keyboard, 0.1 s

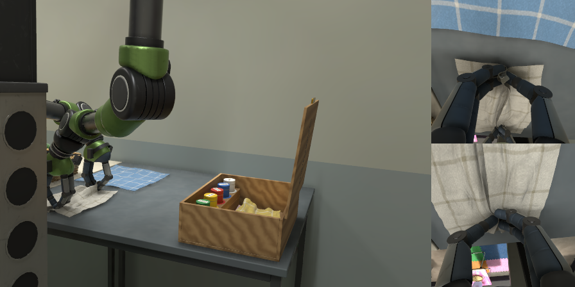R -416 383 1041, 2 100 -1, 94 -3 -34, 0, tips 0 -17 142, 12 -6 143, -12 -3 143. L -366 384 1223, -1 100 0, 94 1 -34, 0, tips 0 7 141, 12 -5 144, -12 -5 145. Base. Camera 1200, 1 18 98, 100 -5 0

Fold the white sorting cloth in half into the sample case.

R> a1 r2
